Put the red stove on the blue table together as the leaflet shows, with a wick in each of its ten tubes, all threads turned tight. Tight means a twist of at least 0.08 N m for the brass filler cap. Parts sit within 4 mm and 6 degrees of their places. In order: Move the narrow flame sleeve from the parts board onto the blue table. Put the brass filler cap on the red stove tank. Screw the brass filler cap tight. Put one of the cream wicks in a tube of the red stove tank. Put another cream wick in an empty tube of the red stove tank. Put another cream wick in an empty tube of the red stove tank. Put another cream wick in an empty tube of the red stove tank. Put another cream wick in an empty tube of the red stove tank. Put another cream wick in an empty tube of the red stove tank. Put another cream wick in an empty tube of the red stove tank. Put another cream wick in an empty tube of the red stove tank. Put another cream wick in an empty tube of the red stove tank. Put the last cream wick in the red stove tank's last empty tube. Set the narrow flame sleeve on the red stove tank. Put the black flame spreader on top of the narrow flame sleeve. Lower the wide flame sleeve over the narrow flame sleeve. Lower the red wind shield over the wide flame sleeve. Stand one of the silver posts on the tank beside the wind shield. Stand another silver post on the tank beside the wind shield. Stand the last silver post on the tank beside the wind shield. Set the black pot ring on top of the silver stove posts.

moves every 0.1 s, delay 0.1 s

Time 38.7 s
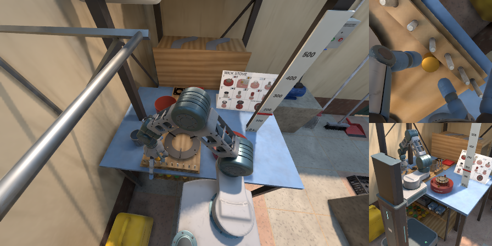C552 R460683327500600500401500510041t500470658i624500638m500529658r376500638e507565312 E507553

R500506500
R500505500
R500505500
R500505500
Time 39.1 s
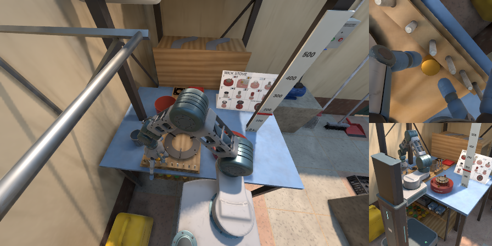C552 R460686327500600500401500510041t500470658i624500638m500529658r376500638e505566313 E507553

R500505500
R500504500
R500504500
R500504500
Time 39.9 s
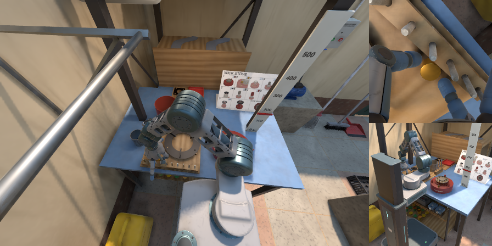C552 R460689327500600500401500510041t500470658i624500638m500529658r376500638e503568314 E507553

R501502500
R500502499
hold
R500500500
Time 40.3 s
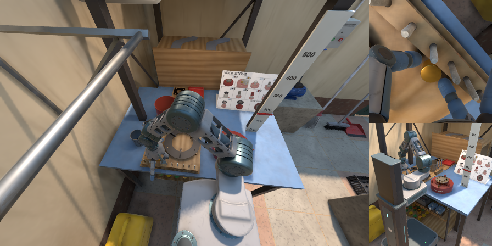C552 R460690327500600500401500510041t500470658i624500638m500529658r376500638e503568314 E507553

hold
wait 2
R500500500500499500500t500505500m500495500
R500500500500498501500
R500500500500500501500t500505500m500495500
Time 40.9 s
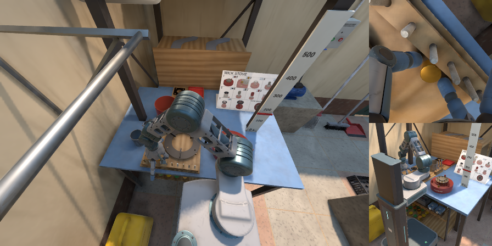C552 R460690327500600500400500509036t500472658i624500638m500527658r376500638e503568314 E507553

Rt500505500m500495500
Rt500505500m500495500
R500500500500499499500t500501500m500497500
Rt500503498i499500501m500495497r501500500
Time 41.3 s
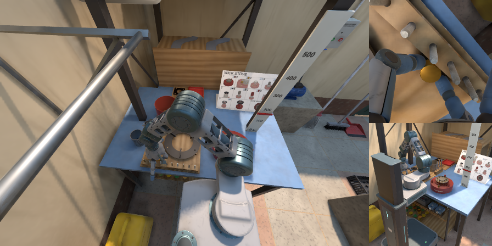C552 R460690327499600500400499510028t500477658i624500638m500524658r376500638e503568314 E507553

R500499500500501500500t500506497i497500503m500490495r503500503
R500494500t500509496i493500506m500487494r507500506
R502486500i493500506
R507474501500501500500i493500506r507500505
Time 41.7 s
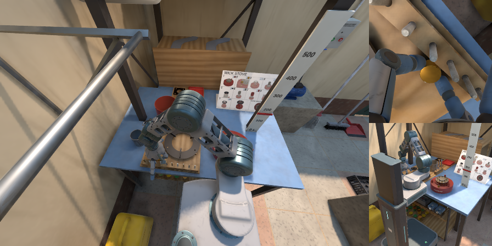C552 R460688327500600500401500510026t500478657i620500642m500522657r380500642e504568313 E507553

R514465503i493500505r507500505
R530464506500501500500i493500505r507500505
R545470506500501500500i493500505r507500505e551479493
R558479503i493500505r507500505
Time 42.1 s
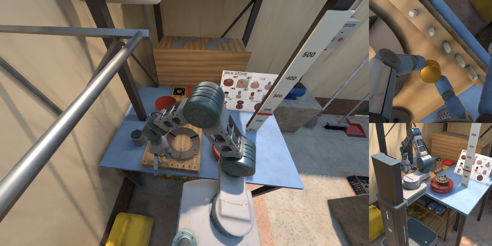C552 R470675329499600500401499512026t500478657i612500648m500522657r388500648e515560312 E507553

R564487499500502499500i493500504r507500504
R565492497i497500501r507500504
R565493497500502499500
R566493499499502499500i497500502r506500503
